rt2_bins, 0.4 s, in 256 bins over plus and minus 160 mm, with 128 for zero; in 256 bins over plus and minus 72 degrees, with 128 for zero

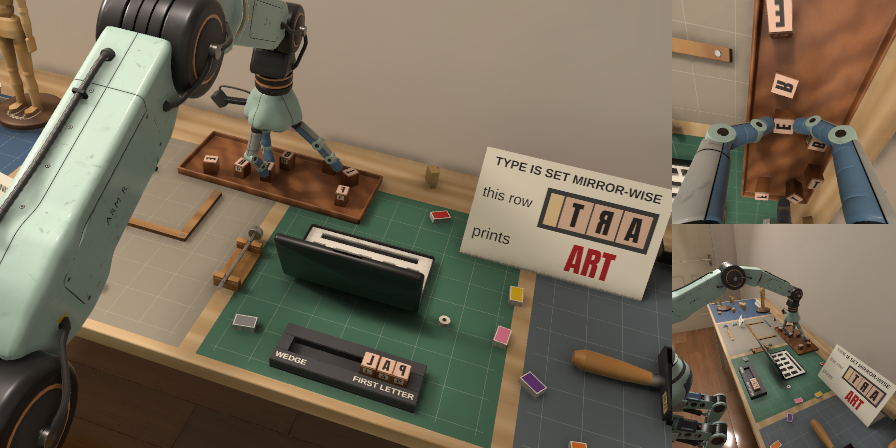R 610 136 37, -1 1 -100, 99 -17 -1, 85, tips 0 -20 146, 16 11 146, -98 56 127. Base. Camera -178 -365 694, 69 32 -64, 48 -88 7

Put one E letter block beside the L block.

0 127 127 143 128 128 128 128 128 128 128 128 128 128 128 128 128 128 128 128
